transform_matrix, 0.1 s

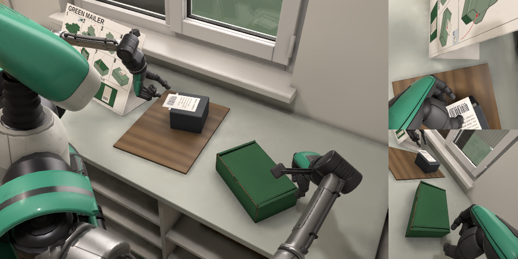R 596 -184 944, 3 8 -100, 42 90 9, 17, tips 15 25 124, 15 69 125, 6 43 74, -10 40 66, -22 39 60. L 455 369 901, 77 -18 -61, 51 -40 76, 21, tips 15 -21 124, 15 -72 125, 6 -43 75, -10 -40 66, -22 -39 60. Base. Camera 136 -596 1618, 31 68 -66, 91 -41 1
right matrix: -0.905 0.424 0.033 0.596 0.425 0.901 0.083 -0.184 0.005 0.089 -0.996 0.944; gripper: 0.017; thumb: 0.015 0.025 0.124; index: 0.015 0.069 0.125; middle: 0.006 0.043 0.074; ring: -0.010 0.040 0.066; little: -0.022 0.039 0.060
left matrix: 0.377 0.511 0.773 0.455 0.901 -0.396 -0.178 0.369 0.215 0.763 -0.609 0.901; gripper: 0.021; thumb: 0.015 -0.021 0.124; index: 0.015 -0.072 0.125; middle: 0.006 -0.043 0.075; ring: -0.010 -0.040 0.066; little: -0.022 -0.039 0.060
base: 0.000 0.000 0.000

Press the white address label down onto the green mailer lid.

right matrix: -0.905 0.424 0.032 0.597 0.425 0.901 0.083 -0.183 0.006 0.089 -0.996 0.943; index: 0.015 0.070 0.125; middle: 0.006 0.043 0.073; ring: -0.010 0.040 0.065; little: -0.021 0.039 0.060
left matrix: 0.391 0.505 0.769 0.464 0.895 -0.404 -0.190 0.363 0.215 0.763 -0.610 0.880; thumb: 0.015 -0.022 0.124; middle: 0.006 -0.044 0.074; little: -0.021 -0.039 0.059
